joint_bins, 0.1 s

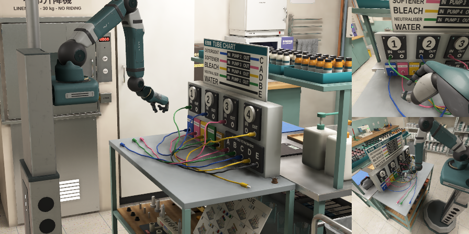R joints -19 47 132 -49 55, 515 195 195, 21 59 -78, 93 -38 -4, 10, tips 15 29 125, 15 65 126, 6 43 74. Torso joints 880. Camera -392 -2022 707, 40 89 -22, 91 -41 0

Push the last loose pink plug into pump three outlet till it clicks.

120 132 124 127 126 28 128 128 128 128 128 128 128 128 128 128
